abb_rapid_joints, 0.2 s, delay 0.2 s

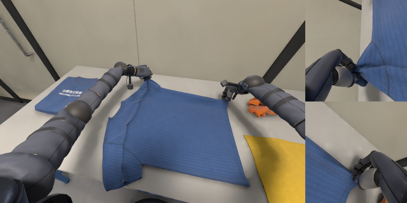R joints 73 37 -77 60 -119 52 -152, 734 -293 849, 0 0 -100, 100 1 0, 0, tips 15 46 121, 21 58 126, 4 56 125, -12 51 122, -28 53 109. L joints 62 23 -42 47 82 -44 -79, 796 198 885, 58 0 -81, -35 90 -25, 0, tips 14 -45 123, 16 -58 126, 3 -55 125, -13 -49 122, -28 -51 110. Torso joints 643. Base. Head 12 45. Camera 130 17 1357, 69 15 -71, 21 -98 0
T_ROB_R: MoveAbsJ [73.5,36.8,-76.8,60.1,-119.4,52.3,-152.2], vmax, fine, tool0;
T_ROB_R: g_MoveTo 0.0;
T_ROB_R: Set_thumb [15.2,45.6,121.3];
T_ROB_R: Set_index [21.2,57.7,125.8];
T_ROB_R: Set_middle [4.2,56.0,125.0];
T_ROB_R: Set_ring [-12.3,50.9,122.1];
T_ROB_R: Set_little [-27.9,53.0,109.2];
T_ROB_L: MoveAbsJ [61.8,23.0,-42.1,47.2,82.3,-44.3,-79.2], vmax, fine, tool0;
T_ROB_L: g_MoveTo 0.0;
T_ROB_L: Set_thumb [14.3,-44.9,122.8];
T_ROB_L: Set_index [16.4,-58.3,126.0];
T_ROB_L: Set_middle [3.0,-55.3,125.5];
T_ROB_L: Set_ring [-12.8,-49.3,122.0];
T_ROB_L: Set_little [-27.8,-50.9,109.6];
Set_torso [643.3];
Set_base [0.0,0.0,0.0];
Set_head [12.0,44.9];

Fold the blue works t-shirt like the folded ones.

T_ROB_R: MoveAbsJ [73.4,40.7,-77.0,67.4,-120.7,54.3,-148.5], vmax, fine, tool0;
T_ROB_R: Set_thumb [18.9,68.2,109.4];
T_ROB_R: Set_index [20.0,38.7,117.9];
T_ROB_R: Set_middle [4.3,48.3,121.4];
T_ROB_R: Set_ring [-12.3,51.7,122.0];
T_ROB_R: Set_little [-27.8,53.4,109.2];
T_ROB_L: MoveAbsJ [60.5,30.0,-45.1,62.5,77.6,-48.7,-63.3], vmax, fine, tool0;
T_ROB_L: Set_thumb [19.4,-71.1,108.9];
T_ROB_L: Set_index [19.3,-37.9,118.0];
T_ROB_L: Set_middle [4.4,-45.7,120.7];
T_ROB_L: Set_ring [-12.8,-49.2,122.0];
Set_base [0.1,0.0,0.0];
